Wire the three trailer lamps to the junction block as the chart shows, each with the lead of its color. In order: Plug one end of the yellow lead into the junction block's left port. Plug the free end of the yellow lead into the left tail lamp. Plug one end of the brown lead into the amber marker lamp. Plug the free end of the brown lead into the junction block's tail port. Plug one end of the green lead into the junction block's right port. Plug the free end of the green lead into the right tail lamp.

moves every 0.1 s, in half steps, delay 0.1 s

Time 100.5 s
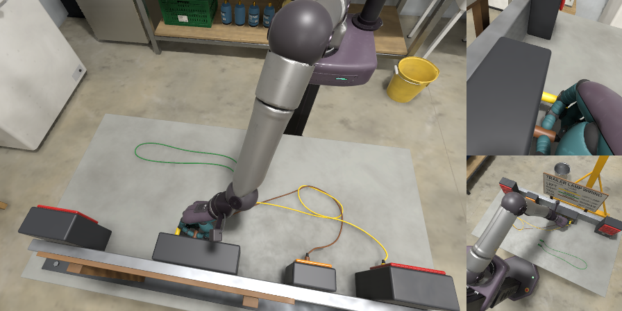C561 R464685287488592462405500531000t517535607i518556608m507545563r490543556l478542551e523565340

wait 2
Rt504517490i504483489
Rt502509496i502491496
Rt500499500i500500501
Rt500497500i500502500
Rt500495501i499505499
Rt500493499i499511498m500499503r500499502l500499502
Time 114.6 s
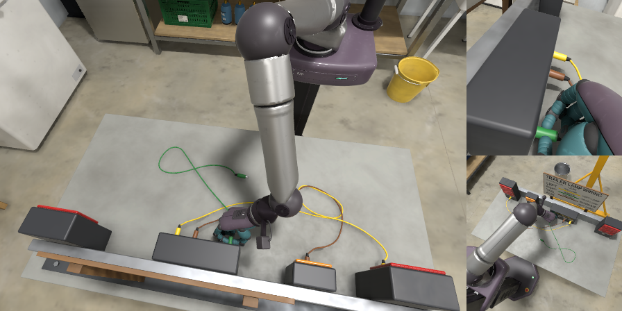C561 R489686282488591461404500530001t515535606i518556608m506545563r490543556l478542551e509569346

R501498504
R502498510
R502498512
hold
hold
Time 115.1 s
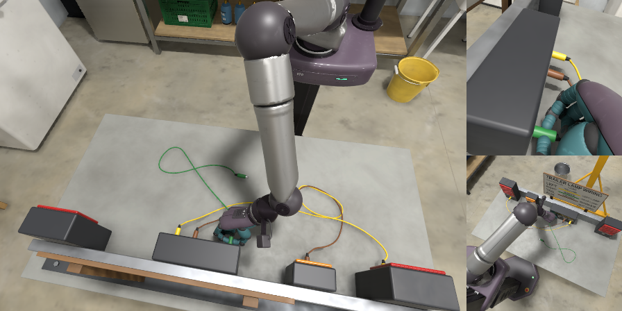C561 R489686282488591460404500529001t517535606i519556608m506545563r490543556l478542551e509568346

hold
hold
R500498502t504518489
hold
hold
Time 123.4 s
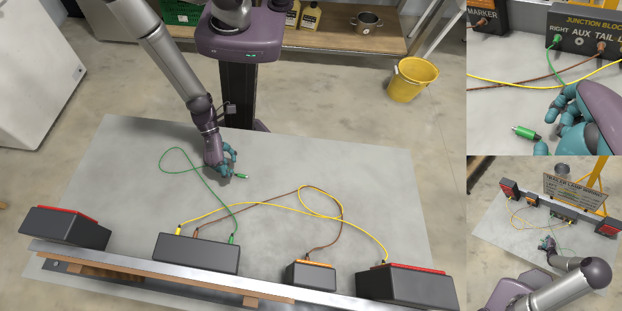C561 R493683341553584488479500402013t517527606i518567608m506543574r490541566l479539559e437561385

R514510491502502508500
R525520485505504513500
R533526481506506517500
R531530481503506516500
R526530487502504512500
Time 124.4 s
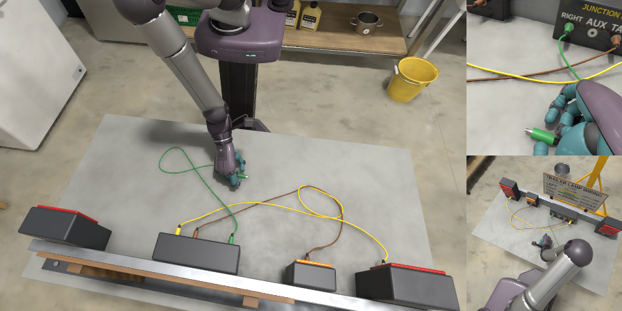C561 R499692336543589489475500403013t517527606i518567608m506543574r490541566l479539559e452564372

R498516502
hold
hold
hold
R500500502
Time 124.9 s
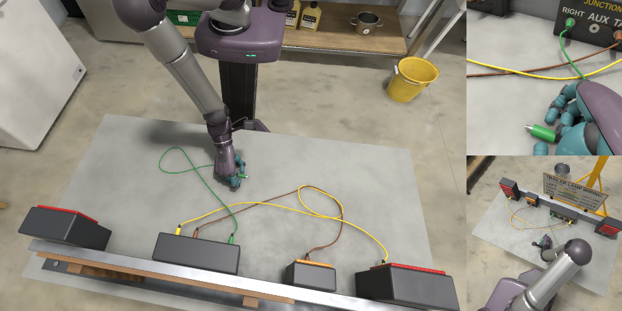C561 R499694336543589489475500403013t517527606i518567607m506543574r490541566l479539559e452567371

hold
hold
Rt500505500i500495500
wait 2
Ri501495500
hold
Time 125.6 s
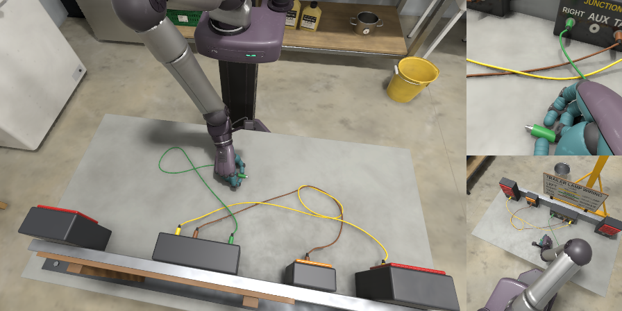C561 R499694336543590489475500403006t518532606i518563607m506543574r490541566l479539559e452567371

Rt500497500i501496500
Ri500495500
hold
Ri500496501
Ri501496500
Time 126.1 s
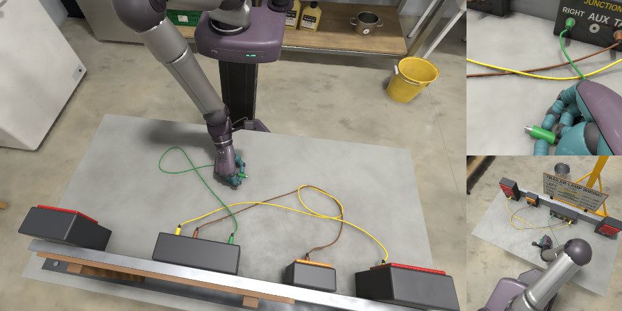C561 R499694336543590489475500403005t518529606i519556608m506543574r490541566l479539559e452567371

Ri501495500
Rt500503499i500498498
Rt500508498i500496497m500500497r500500498l500500498
Rt501512495i502492494r500500497l501500497
Rt500507497i501494496m500500497
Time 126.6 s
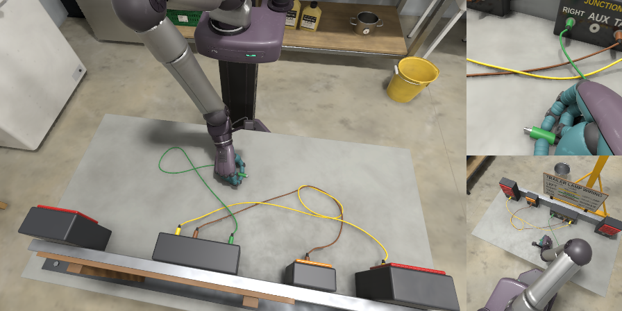C561 R499694336543590489475500403002t518532606i519554607m506543573r490541565l478539558e452567371

Rt500501498i500495497m500500497r500500497l501501497
Rt500502498i496494496m500500497r500500497
Rt501500499i500494497m500500497l501501498
Rm500500497r500500497l500500498
R498492502t500501499i501495498m500500497l500500498
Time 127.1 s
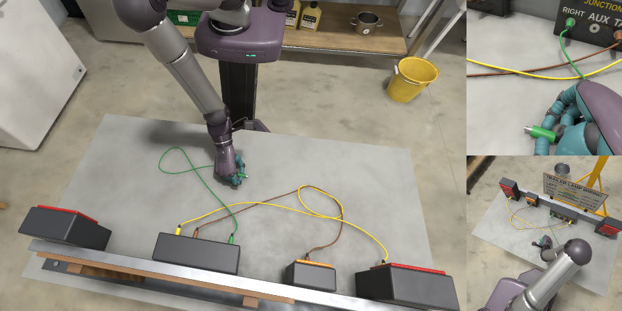C561 R499694336543590489475500403002t518532606i519555607m506543568r490540561l479540555e452567371

R500480502i501496498m500500497r500501497l500500498
R494464501500502500500m500500497l500501498
R484448501500506500500t500501499m500501498r500501498
R459442500498514498500r500501499l500501499
R431444500498524498500
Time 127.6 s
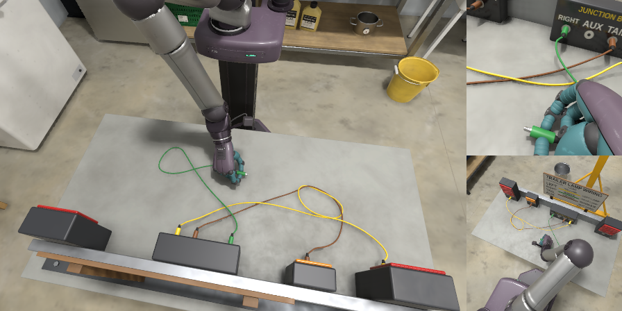C561 R498689336543590489473500404002t518532606i519555608m506544564r490541557l478541552e452562373

R404452499495534497500r500501500
R381462498495540495500
R369472496495546495500
R360478496495548495500
R358480496493548495500
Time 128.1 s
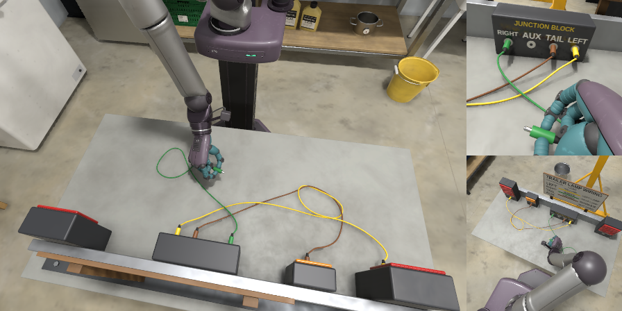C561 R477680335541588475450499413003t518532606i519555608m506544564r490542557l478541551e445554384

R358482496493548495500
R360482496493548495500
R362482496495550495500
R362484494495550495500
R363486491495550495500
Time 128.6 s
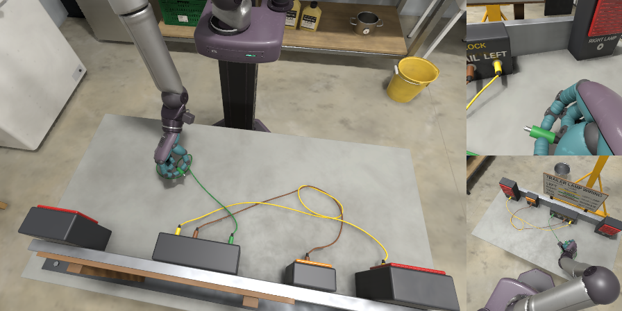C561 R448677333533585459424498435003t518532606i519555608m506544564r490542557l478541551e437551393

R362490485497550496500
R363492481500550498500
R366498473502552498500l500500501
R368502466502552500500t500502498e518512468
R371512459504554499500t500503498i501495497r499501499l500501500
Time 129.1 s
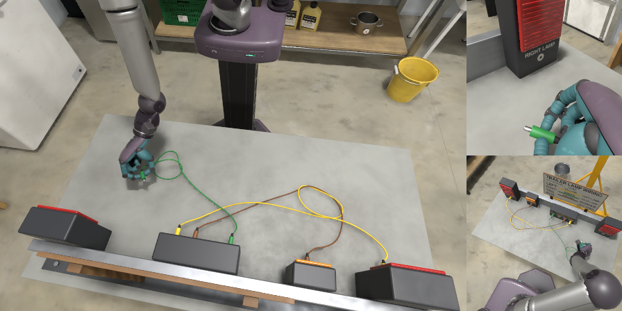C561 R419676329519584449406500466003t518532606i519555608m506544564r490542557l478541552e435551396

R375520450508552500500t500504498i501494497m500501499
R388526443510550500500t500505497i501493496
R406528440513544501500t500505497i501492496r500500499
R427530444513538501500i501492495
R450524453511528502500
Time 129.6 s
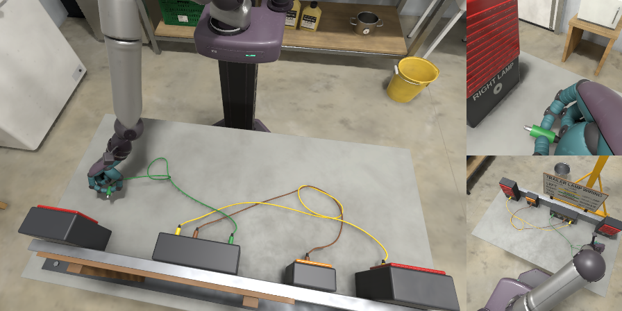C561 R395681319502587451400502500002t519534606i520555608m506545563r490543556l478542551e444558381

R468514462507518503500e607564415
R476508472507512503500e591558434
R481508477505510503500e572554451
R483510477504510501500t499501498i500493496l500500499e535546470
R483512479502510502500t500499499i500496498e489526496
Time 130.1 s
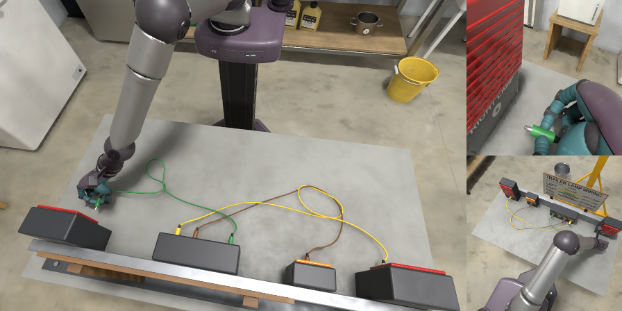C561 R387684312495589455401500512002t519534606i520555608m506545563r490543556l478542551e463569365

R485508485502510502500t499499499l501499500
Rm500499501r500500501
Rl501499501
R500500500t500503499i500495498
hold
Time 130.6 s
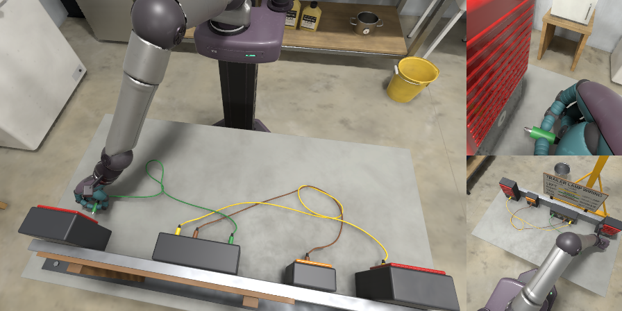C561 R385686309492590457401500517003t518532606i519555608m506544564r490543557l478541551e460573365

hold
hold
hold
hold
hold
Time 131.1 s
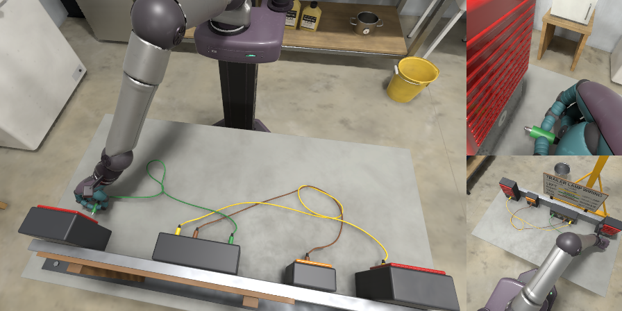C561 R385686309492590457401500517002t518533607i519555609m506544564r490543557l478541552e460573365

hold
hold
hold
R498498492502500500500
R497496484505502497500
R495494475507504496500
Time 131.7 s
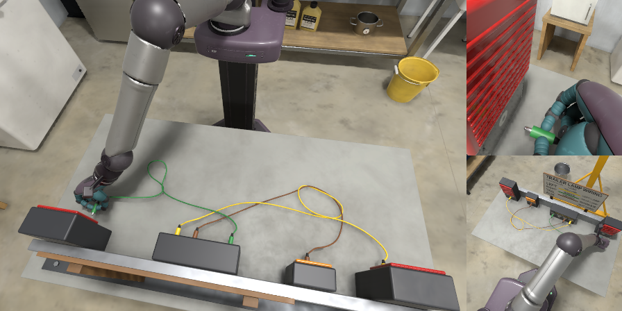C561 R385686308492590458401499517002t518533607i519555609m506544564r490543557l478541552e460573365

R495494475507506496500
R495496476
R496498482
R497498486
R500498488
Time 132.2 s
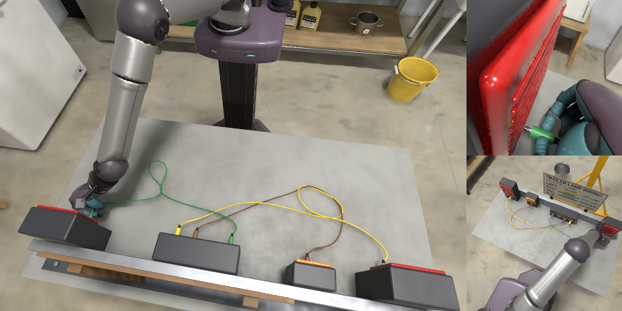C561 R384685303493592461402501520002t518533607i519555609m506544564r490543557l478541552e451574369

R498498490
R498498492
R499498494
R499498496
R499498496t500503498i501493497
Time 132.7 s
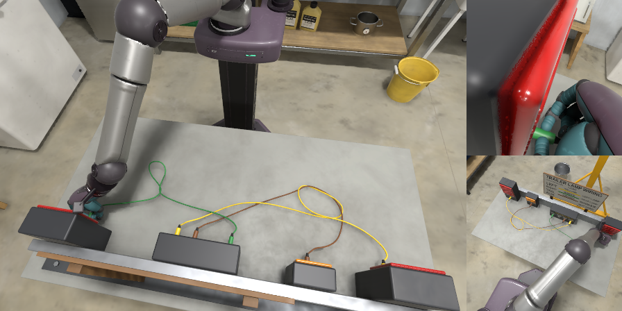C561 R383685301493592461402501520002t518533607i519555609m506544564r490543557l478541552e450575369

Ri501492496
Rt501504497i502492495m500501499r500500499l500501500
Rt501505496i502491494
Rt501506496i502490494
Rl500500499
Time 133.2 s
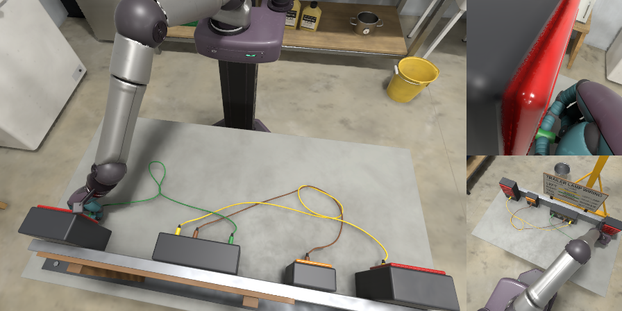C561 R383685301493592461402501520002t517533607i519555609m506545563r490543556l478542551e450576369

R500496498500502500500t501511493i503485490l501500500
R502496498500506500500t502515491i504482487
R503496493502508500500
R502496491502508500500t502515490
R502496489
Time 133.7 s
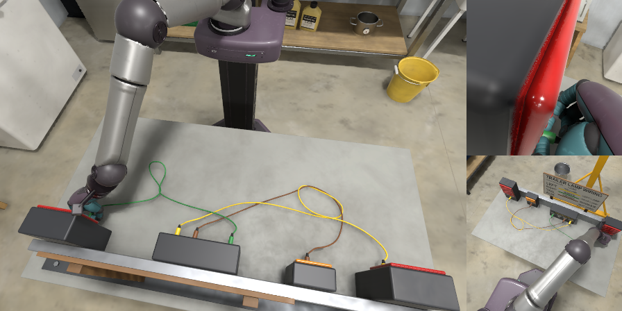C561 R383685301492592462403501523002t517534607i519555609m506545563r490543556l478542551e450576369

R500496488
R499496486
R499496484
R499496484498500500500
hold
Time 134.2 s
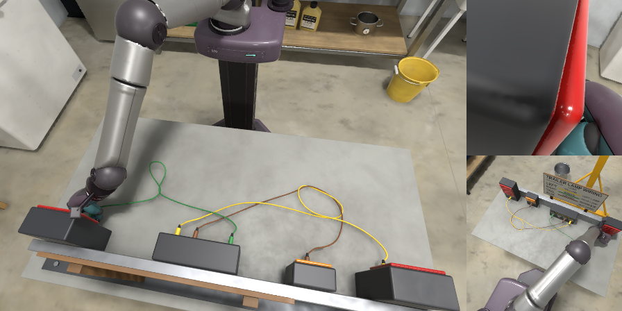C561 R383685300491592463403500524001t516534606i519555609m506545563r490543556l478542551e449578369

R501496494
R502498502
R501498506
R502498510
R502498512
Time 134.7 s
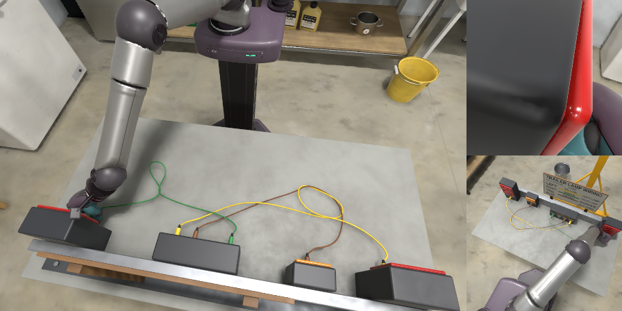C561 R383685299491592462403501524001t516534606i519555609m506545563r490543556l478542551e450578369

R502498512t503513492i503483488
Rt502511493i503485490r500501499l500500499
Rt501513492i503484488
Rt501514491i503482487
Rt501515490i504482486
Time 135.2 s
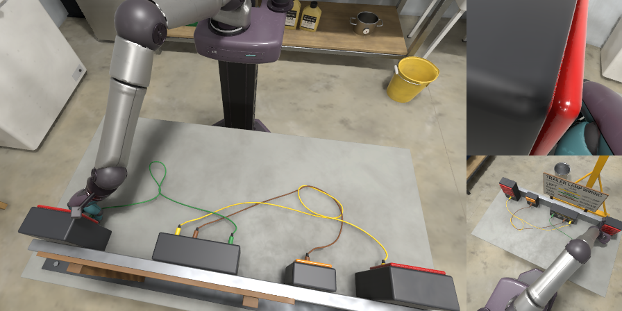C561 R384685300491592462403501524002t518534607i519555609m506545563r490543555l478542550e450577369

R500498502
hold
R501498504l500500501
hold
R500498502
hold
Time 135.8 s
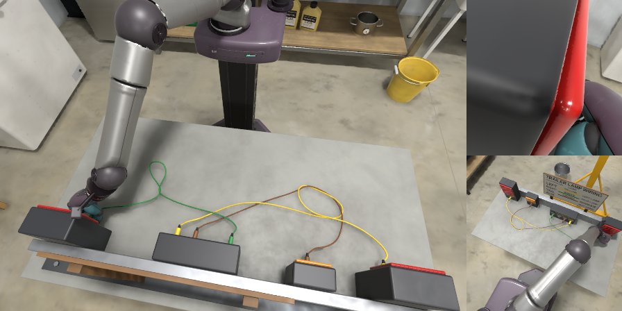C561 R384685300491592462403501524001t518534607i519555609m506545563r490543555l478542551e450577369

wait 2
Rt501515491i504482487
Rt501507496i502491494
Rt500499500i500500501
Rt500497500i500502500
Rt500495502i499505500
Rt499491500i498513498m500499503r500498502l501499502
Rt499492501m500498507r500499504l500499503
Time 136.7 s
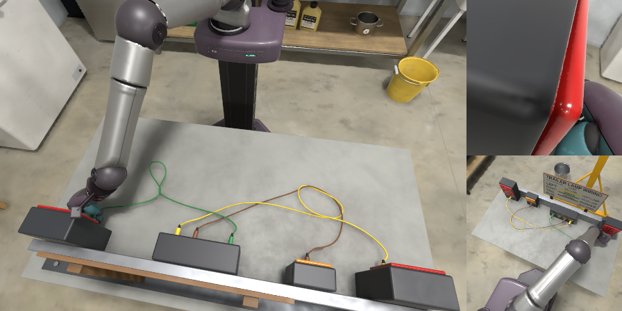C561 R383685300491592462403501524007t518530608i518558609m506545563r490543555l478542551e450577369

Rt499498499i499507499m500498507r500498507l501498506
Rt500502499i500501500m500499507r500500505l500499503
R502488510m500500505r500499502
R502472522t500502499i500499500r500500502l500500502
R507452544498500500500
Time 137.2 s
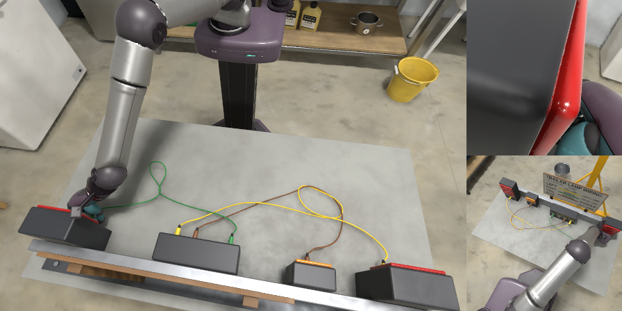C561 R384685300491592462403501524014t517526607i517567608m506543573r490541562l478540556e450577369

R511434563496500501500
R515426585490500502500m500500501r500500502l501500501
R517422603487500505500l501500501e581402508
R518430607487500505500e603422495
R518442596488500502500r500499501l500499501e598446492
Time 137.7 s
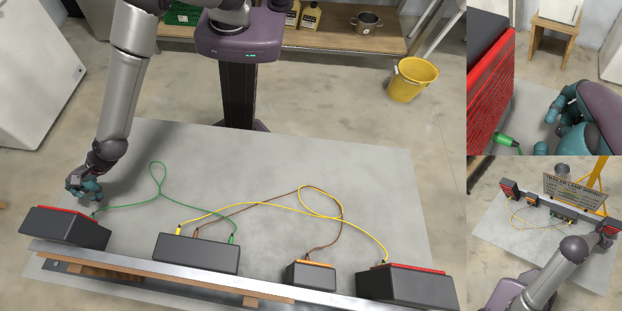C561 R386672314489590457403500524012t517528606i517567608m506543574r490541565l479540558e457560372

R515454585490502500500e553452510
R512462577490502500500r500499501e492442542
R511460583488502502500e444424577
R513454593486502503500e429418600
R517450591484500503500e437424601
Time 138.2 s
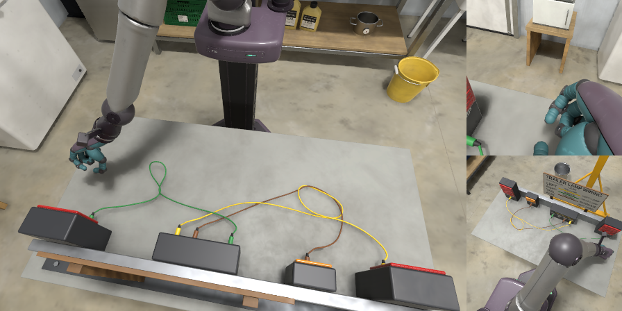C561 R388662331487586451403500525013t517527606i517567608m506543574r490540566l478539559e465548376

R517452580486498503500e453438591
R515462562488498502500
R511472545492498502500
R508484529
hold
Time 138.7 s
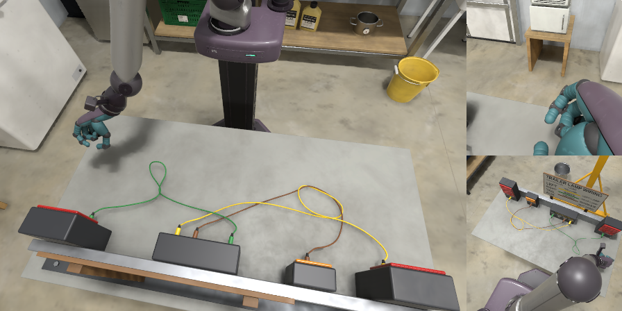C561 R391654345486582444403500525013t517527606i517567608m506543574r490540566l478539559e456535393

R502496508498500500500
R501498504
hold
hold
hold
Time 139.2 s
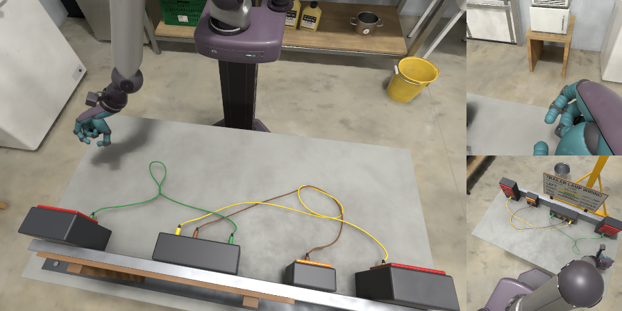C561 R391653346486581443403500524013t517527606i517567608m506543574r490540566l478539559e455534395

hold
hold
hold
hold
hold
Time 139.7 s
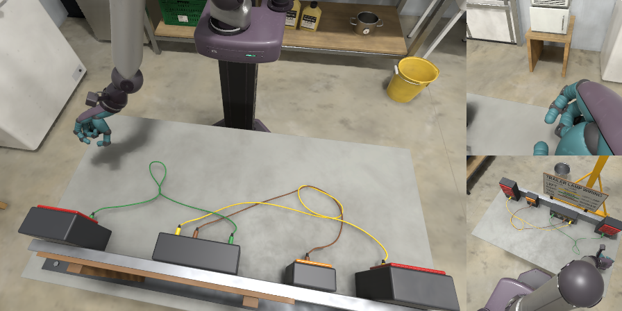C561 R391653346486581443403500524013t517527606i517567608m506543574r490540566l478539559e455534395

done
